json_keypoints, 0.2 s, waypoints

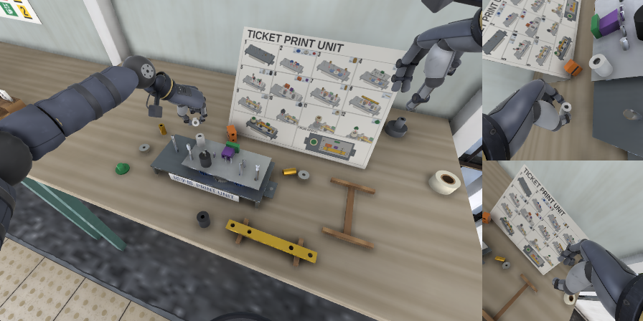R 485 -297 1135, 0 0 -100, 100 -9 0, 36, tips 15 21 125, 23 72 125, 6 73 125, -10 40 66, -21 39 59. L 693 133 896, 20 6 -98, -27 96 0, 7, tips 15 -31 124, 17 -61 126, 7 -45 62, -10 -42 56, -22 -41 51. Base. Head 0 50. Camera 139 -11 1375, 64 1 -77, 0 -100 -1
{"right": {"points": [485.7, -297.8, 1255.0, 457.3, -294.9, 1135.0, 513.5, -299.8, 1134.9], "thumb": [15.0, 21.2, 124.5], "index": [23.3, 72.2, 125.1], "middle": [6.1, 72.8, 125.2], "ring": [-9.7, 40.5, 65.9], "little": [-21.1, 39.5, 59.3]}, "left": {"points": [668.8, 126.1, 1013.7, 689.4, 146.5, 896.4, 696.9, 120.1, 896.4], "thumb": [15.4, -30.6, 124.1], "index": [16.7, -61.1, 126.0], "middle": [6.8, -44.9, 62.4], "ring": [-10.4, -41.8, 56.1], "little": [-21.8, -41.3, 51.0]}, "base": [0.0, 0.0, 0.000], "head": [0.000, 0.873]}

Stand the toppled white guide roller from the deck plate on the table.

{"right": {"points": [485.6, -297.9, 1255.1, 457.1, -294.9, 1135.2, 513.5, -299.7, 1135.0], "thumb": [14.8, 20.5, 124.4], "middle": [6.0, 72.8, 125.1], "ring": [-9.8, 40.2, 66.0], "little": [-20.8, 39.5, 59.5]}, "left": {"points": [683.1, 128.8, 1018.9, 690.3, 143.2, 899.6, 698.0, 124.8, 899.5], "thumb": [17.1, -47.5, 119.1], "index": [18.8, -43.3, 119.7], "middle": [6.8, -44.9, 62.3], "ring": [-10.6, -42.0, 55.9], "little": [-21.4, -41.3, 50.9]}, "base": [-0.1, 0.1, 0.000]}
